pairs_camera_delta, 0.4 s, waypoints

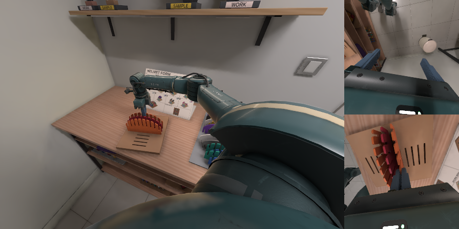R -163 -5 702, 0 76 65, 15 -64 75, 3. L -404 192 -30, -1 76 65, -71 46 -54, 110. Base. Head -45 41. Camera 585, 0 -76 -65

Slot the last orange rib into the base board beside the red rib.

R: position x=-2 y=+10 z=+8 rotation rx=-0.2 ry=+0.1 rz=-0.2 grip=-3 | L: position x=-2 y=-2 z=+2 rotation rx=-0.2 ry=+0.1 rz=-0.1 | base forward=+0 left=+0 turn_left=+0.0
